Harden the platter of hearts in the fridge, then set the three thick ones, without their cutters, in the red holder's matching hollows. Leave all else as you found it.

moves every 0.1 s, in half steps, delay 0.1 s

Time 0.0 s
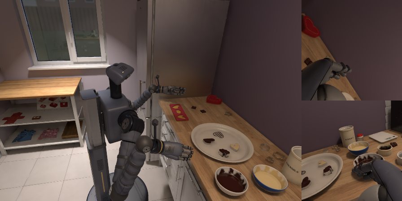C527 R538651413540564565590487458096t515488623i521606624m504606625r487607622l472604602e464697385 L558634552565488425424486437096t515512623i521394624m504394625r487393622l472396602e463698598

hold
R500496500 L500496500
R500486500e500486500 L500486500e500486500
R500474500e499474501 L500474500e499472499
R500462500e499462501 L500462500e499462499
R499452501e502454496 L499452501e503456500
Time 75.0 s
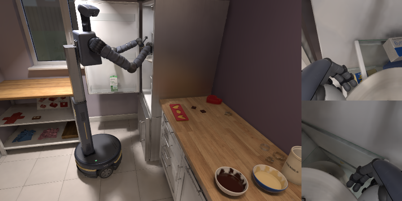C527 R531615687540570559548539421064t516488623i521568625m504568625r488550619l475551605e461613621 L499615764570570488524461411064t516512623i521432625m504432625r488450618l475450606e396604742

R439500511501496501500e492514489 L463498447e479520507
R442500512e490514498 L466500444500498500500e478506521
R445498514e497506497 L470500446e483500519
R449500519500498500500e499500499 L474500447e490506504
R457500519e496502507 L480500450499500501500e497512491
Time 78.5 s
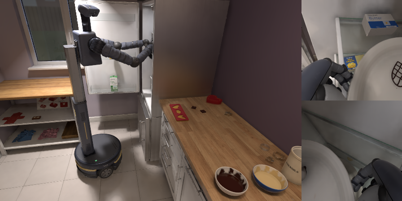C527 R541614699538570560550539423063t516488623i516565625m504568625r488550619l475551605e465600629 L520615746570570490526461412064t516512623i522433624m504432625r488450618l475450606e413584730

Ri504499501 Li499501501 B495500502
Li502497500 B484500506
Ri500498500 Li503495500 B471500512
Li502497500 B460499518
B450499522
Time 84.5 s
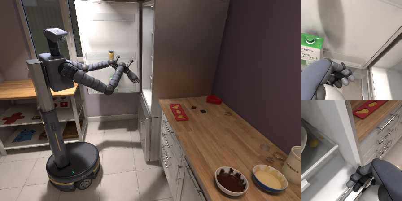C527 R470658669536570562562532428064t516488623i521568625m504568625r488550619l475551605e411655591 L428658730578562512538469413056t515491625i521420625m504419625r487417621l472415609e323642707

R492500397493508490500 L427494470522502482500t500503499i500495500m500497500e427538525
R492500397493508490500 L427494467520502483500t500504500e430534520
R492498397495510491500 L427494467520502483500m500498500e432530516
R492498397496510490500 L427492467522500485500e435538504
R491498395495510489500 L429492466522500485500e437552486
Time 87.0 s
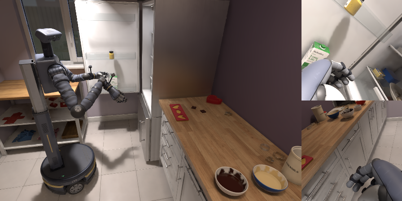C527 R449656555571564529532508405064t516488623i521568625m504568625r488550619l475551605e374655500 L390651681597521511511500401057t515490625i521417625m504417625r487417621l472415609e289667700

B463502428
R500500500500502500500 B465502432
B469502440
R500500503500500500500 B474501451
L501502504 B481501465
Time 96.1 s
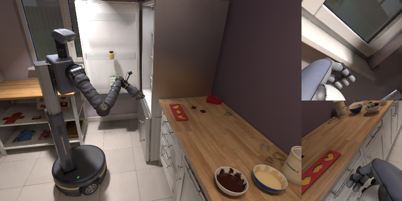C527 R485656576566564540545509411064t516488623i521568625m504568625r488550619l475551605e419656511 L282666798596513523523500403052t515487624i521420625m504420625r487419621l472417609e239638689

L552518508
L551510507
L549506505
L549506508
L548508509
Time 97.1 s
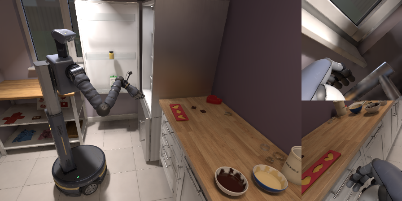C527 R485656576566564540545509411064t516488623i521568625m504568625r488550619l475551605e419656511 L306672802597513519519500402052t515487624i521420625m504420625r487419621l472417609e248644695

L500500500
hold
Lt500496500i500504500m500504500r500504500l500505500
Lt500495500i500505500r500505500l500506500
Lm500504500r500505500l500506500
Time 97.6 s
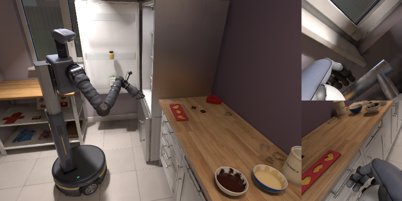C527 R485656576566564540545509411064t516488623i521568625m504568625r488550619l475551605e419656511 L307672802597513519519500402051t515486625i521420625m504421625r487419621l472418609e249644695

Lt500496500i500505500m500504500r500505500l500506500
Lt500496500i500505500m500504500r500505500l500506500
Lt500496500m500504500r500505500l500506500
Lt500496500i500504500m500504500r500505500l500505500
Lt500495500i500504500m500504500r500504500l500505500
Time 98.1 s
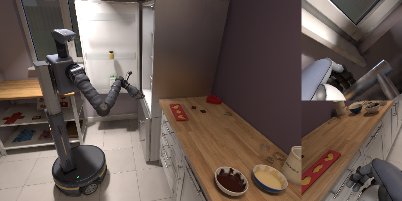C527 R485656576566564540545509411064t516488623i521568625m504568625r488550619l475551605e419656511 L307672802597513519519500402037t515479625i521429625m504427625r487428621l472428609e249644695

Lt500495500i500504500m500504500r500505500l500505500
Lt500495500i500504500m500504500r500504500l500505500
Lt500495500i500504500m500504500r500504500l500505500
Lt499495500i500504500m500504500r500505500l500505500
Lt499495500i500504500m500504500l500505500
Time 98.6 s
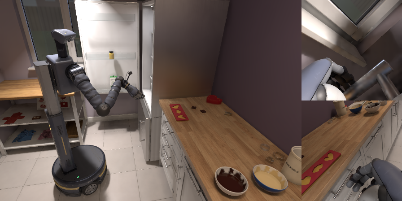C527 R485656576566564540545509411064t516488623i521568625m504568625r488550619l475551605e419656511 L307672802597513519519500402024t516473625i521434625m504434625r487434621l472436609e249644695

Lt500495500i500504500m500504500r500505500l500505500
Lt500495500i500504500m500504500r500505500l500505500
Lt500500499i500505500m500504500r500505500l500505500
Li500505500m500504500r500505500l501500500
Li500505500m500504500r500505500
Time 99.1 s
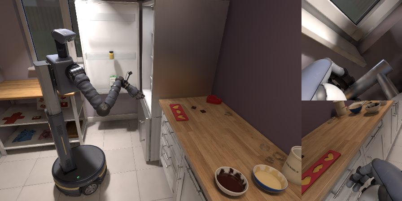C527 R485656576566564540545509411064t516488623i521568625m504568625r488550619l475551605e419656511 L307672802597514519519500402013t515468625i521441625m504440625r487442621l472442610e249644695

Lt500499500i500505500m500504500r500505500
Lt500500501i500505500m500505500r500504500
Li500505500m500505500
Li500503500m500505500r500501500
Lt501487496i500506497m500501499r501502499
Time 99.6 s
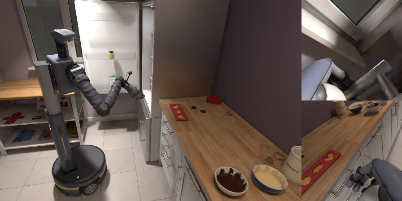C527 R485656576566564540545509411064t516488623i521568625m504568625r488550619l475551605e419656511 L307672802597513519519500402008t515470625i521448626m504446625r487448622l473441609e249644695

Lt504466485i499517491m501505496r501504498l500502500
Lt507451471i498525485m501510493r501507497l500503499
Lt508453469i499525484m501510493r501508496l501504499
L496500498t508458472m500507496l501506498
L492498486t507459473i499525485r502507497
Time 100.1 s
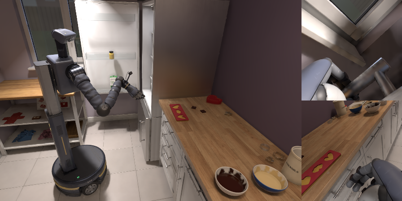C527 R486656576566564540545509411064t516488623i521568625m504568625r488550619l475551605e419656511 L308672802597514519519500402000t515460622i520452624m505454621r487450621l472440610e249644695

L489498471t507459474e475504474
L492498463t507460474l501507498e471506470
R497498497 L494498459r501507496e470504468
L498500452e468504461
L503500442e466504455
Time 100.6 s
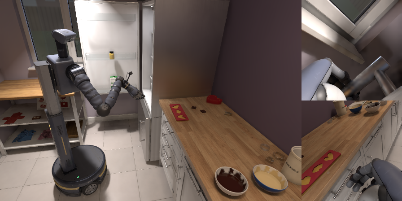C527 R486656576566564540545509411064t516488623i521568625m504568625r488550619l475551605e419656511 L309672795597514519519501402000t515460621i521451624m504455620r488450621l473440609e244646689

L509500428497502500500e464508446
L514500417t506461475i498525486r501505497l502507498e465512437
L520500406t506460475i498526485e466514430
L523500400r500504498
L529502400t506462476i497528484m501505498
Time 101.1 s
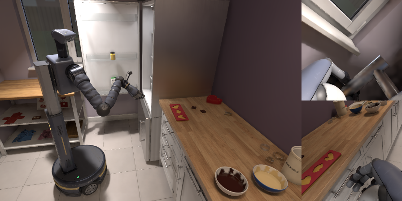C527 R485656577566564540545509411064t516488623i521568625m504568625r488550619l475551605e419656511 L312672776597514519519501402000t515458621i521450624m504455620r489451620l473440609e235650674

L533502402499502499500
R500500497 L539502402
L543502403499504499500t506462477i497529483m501505497
R500500500 L542502405i496529483r500501500
L540502406i496530482m501506497
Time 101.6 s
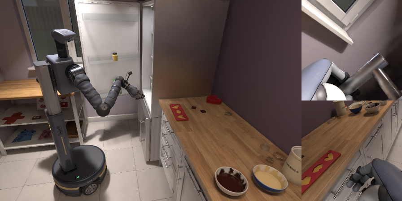C527 R485656576566564540545509411064t516488623i521568625m504568625r488550619l475551605e419656510 L321672750597514518518501402000t515455620i521451625m504456621r488454618l473443609e232656654

L543502406499502501500i496532481m501507496r500501500
L544500408499504501500
L549500409m500508496l501504499
L550502411i495532480
L551502412501504499500r500501500
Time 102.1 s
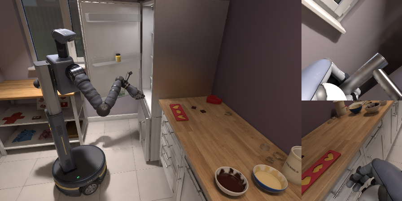C527 R486656576566564539545509411064t516488623i521568625m504568625r488550619l475551605e419656511 L334672725598514516516500401000t515455621i521451625m504457621r488456618l474444608e235661637

L556500413m500507496l501504499e529520444
L557500415i495532480e534520446
L558500416499502499500e541520441
L561500419500504500500t506463477r500501500l501504499e546520442
L564500419500506500500
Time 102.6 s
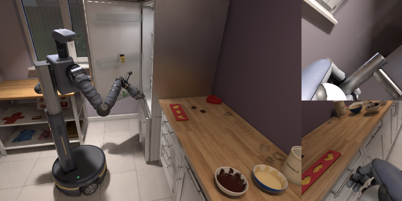C527 R486656577566564539545508411064t516488623i521568625m504568625r488550619l475551605e419656511 L350672703598514515515500401000t515455621i522451625m505457621r488457618l473445608e245668621

L568502421500512500500
L565502426500514500500i495533479r501501500
L538500450500510500500l502504498
hold
L493500493
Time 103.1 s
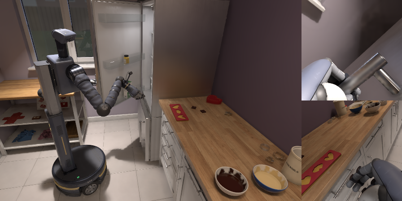C527 R486657577566564540545509411064t516488623i521568625m504568625r488550619l475551605e419656511 L368672685599514507507500400000t515455622i522451625m505457622r489458618l474446608e256673613

Li495534478l501503499
Lm500508495
Le481494518
L493502493e472494535
Le469494540
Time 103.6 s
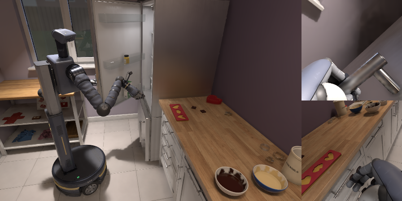C527 R486656577566564540545509411064t516488623i521568625m504568625r488550619l475551605e419656511 L367672686599514507507500400000t515455622i522451625m505457622r489458618l474446608e254673615

Le469494546
Le468490556
Le466488566
Lt507464477e469486577
Le471482589
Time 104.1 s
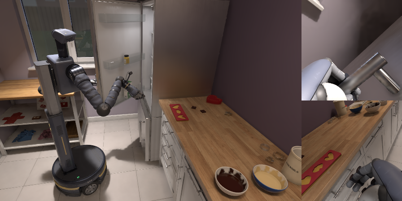C527 R486656577566564540545509411064t516488623i521568625m504568625r488550619l475551605e419656511 L367672686599514507507500400000t515455622i522451625m505457622r489458618l474446608e247671630

Le474478597
Le482474603
R497498497 Li495535477e489470607
Le499468606
Le501474576
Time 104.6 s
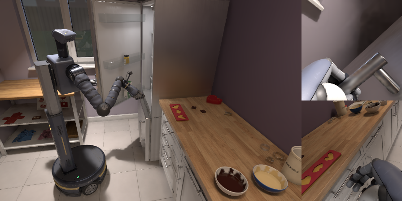C527 R486656577566564539545508411064t516488623i521568625m504568625r488550619l475551605e419656511 L367672686599513507507500400000t515455622i522451625m505457622r489458618l474446608e243665662

hold
hold
hold
L526502467500508503500l501504499e518532461
L558502439500514503500e544562427
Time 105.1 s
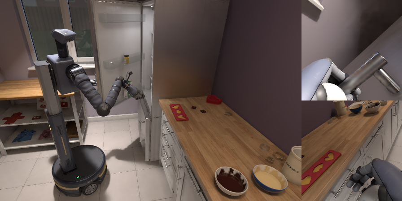C527 R486656577566564540545508411064t516488623i521568625m504568625r488550619l475551605e419656511 L367672686599513506507500400000t515455622i522451625m505457622r489458618l474446608e243663666

L579500424500516500500
L584500425500516500500
L585502430500518500500i494536476l500505498
L582502435500518500500e579542496
L583502439500518500500e583536503
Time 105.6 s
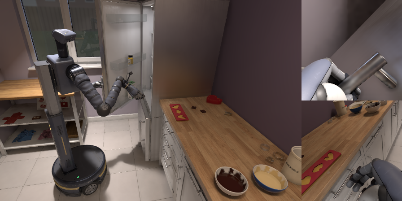C527 R486656577566564539545509411064t516488623i521568625m504568625r488550619l475551605e419656511 L390672668599513491491500400000t515455622i522451625m505457622r489458618l473447608e264681655

L586502440499518501500l501504499e588530502
L590502441500518503500e590524502
L593502444501518501500e592520503
L594502448500516500500e593514505
L594502451500516500500i494536475e596506510
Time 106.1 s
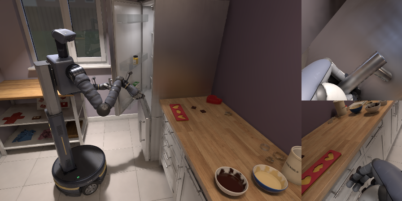C527 R486656577566564539545508411064t516488623i521568625m504568625r488550619l475551605e419656511 L411672656597514478477500403000t515455622i522451625m505457622r489458618l473448608e283686656

L596502455499518501500e597498520
L597502460500518503500e596492519
L598502464501516501500e596488513
L600502468500516500500
L601502472499516501500l501503499
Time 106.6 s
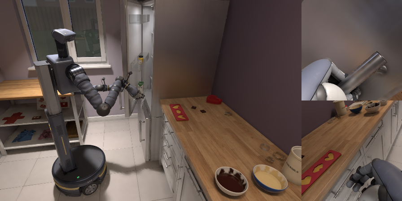C527 R485656577566564539545508411064t516488623i521568625m504568625r488550619l475551605e419656511 L437672647592513463463501407000t515455622i522452625m505457622r489458618l474449608e308685660

L602502477500516503500
L601502481501516501500e593462510
L598500486500516500500i494536475e590456513
L589500492499514501500t508459469i495529482l499498501e586450517
L581502497500512503500e579446521
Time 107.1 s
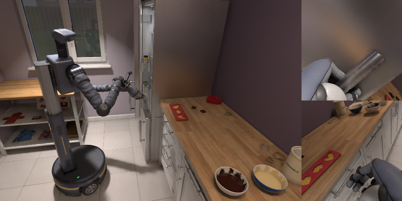C527 R485656576566564540545508411064t516488623i521568625m504568625r488550619l475551605e419656511 L463672641585513449449501414000t515454622i522452625m505457622r489458618l474451607e333677662

L566502503501510501500t508458469i495530482l499498501e566448517
L539502506i496528483m500508495r499498500e539468509
Lt508461472i496526484m500507495e513488505
Lt508460469i495531481m500509495r499500500
Lr500501500
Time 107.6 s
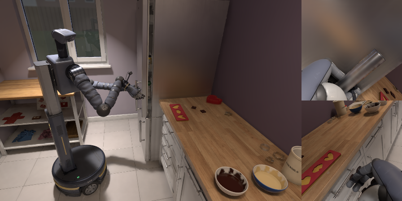C527 R486656576566564540545509411064t516488623i521568625m504568625r488550619l475551605e419656511 L477672640581514443443500418000t515452621i522450626m505456622r489457618l473448608e346668665

L506498500500502500500
L530498505500504500500r501502500e528476498
L545500507500506500500e543464495
L538500508e537470495
L521502508499502501500
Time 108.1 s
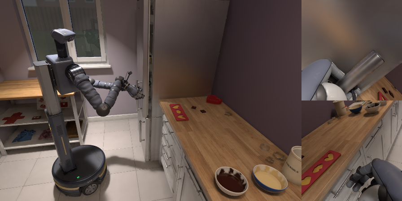C527 R485656576566564540545509411064t516488623i521568625m504568625r488550619l475551605e419656511 L481672640580513441440501420000t515452621i522451625m505456622r489458619l473448608e351664664

L504500502t508461470
hold
L490498504
hold
hold
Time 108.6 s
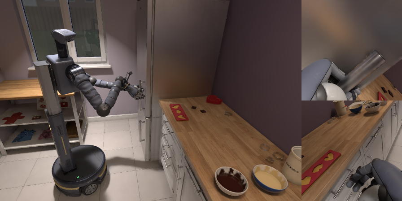C527 R486656576566564540545509411064t516488623i521568625m504568625r488550619l475551605e419656511 L485672640579514440439500421000t515452621i522450625m505456622r489459619l473447609e354661663

hold
hold
hold
hold
hold
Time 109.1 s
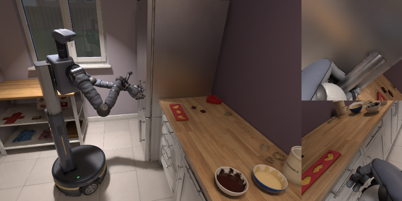C527 R486657576566564540545509411064t516488623i521568625m504568625r488550619l475551605e419656511 L485672640579514440439500421000t515452621i522450625m505456622r489459619l473447609e354661663

hold
hold
hold
hold
hold
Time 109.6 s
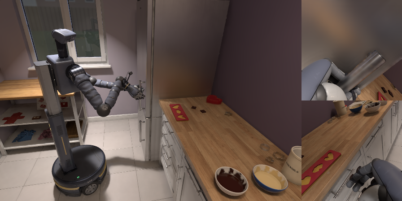C527 R486657576566564540545509411064t516488623i521568625m504568625r488550619l475551605e419656511 L485672640579514440439500421000t515452621i522450625m505456622r489459619l473447609e354661663

hold
hold
hold
hold
hold
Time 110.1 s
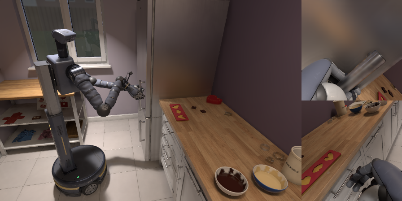C527 R486657576566564540545509411064t516488623i521568625m504568625r488550619l475551605e419656511 L485672640579514440439500421000t515452621i522450625m505456622r489459619l473447609e354661663

hold
hold
hold
hold
hold
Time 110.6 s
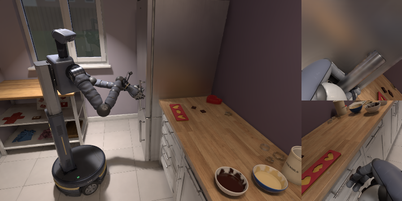C527 R486657576566564540545509411064t516488623i521568625m504568625r488550619l475551605e419656511 L485672640579514440439500421000t515452621i522450625m505456622r489459619l473447609e354661663

hold
hold
hold
hold
hold
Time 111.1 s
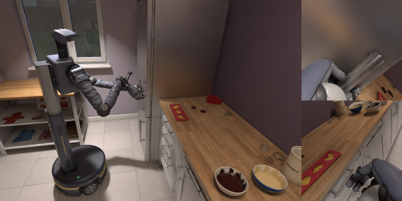C527 R486657576566564540545509411064t516488623i521568625m504568625r488550619l475551605e419656511 L485672640579514440439500421000t515452621i522450625m505456622r489459619l473447609e354661663

Ll500501500
hold
hold
Ll500502499
hold
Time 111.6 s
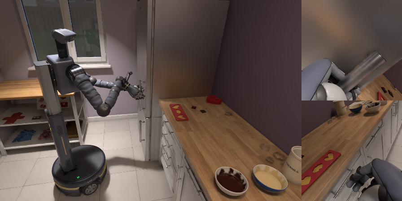C527 R486657576566564540545509411064t516488623i521568625m504568625r488550619l475551605e419656511 L485672640579514440439500421000t515452621i522450625m505456622r489459619l473446609e354661663

hold
hold
hold
Lt508461469
hold
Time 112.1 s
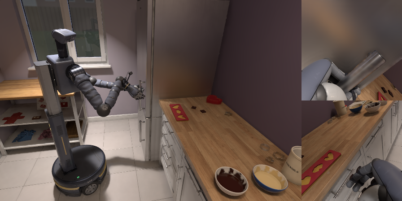C527 R486657576566564540545509411064t516488623i521568625m504568625r488550619l475551605e419656511 L485672640579514440439500421000t515452621i522450625m505456622r489459619l473447608e354661663

hold
hold
hold
hold
hold
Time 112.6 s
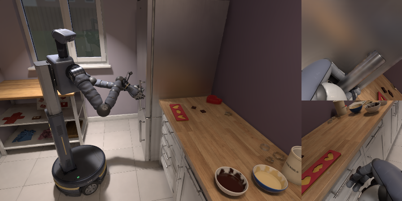C527 R486657576566564540545509411064t516488623i521568625m504568625r488550619l475551605e419656511 L485672640579514440439500421000t515452621i522450625m505456622r489459619l473447608e354661663

hold
hold
Ll501501500
hold
hold
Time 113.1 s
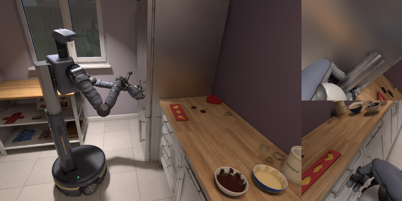C527 R486657576566564540545509411064t516488623i521568625m504568625r488550619l475551605e419656511 L485672640579514440439500421000t515452621i522450625m505456622r489459619l473447609e354661663

hold
hold
hold
hold
hold
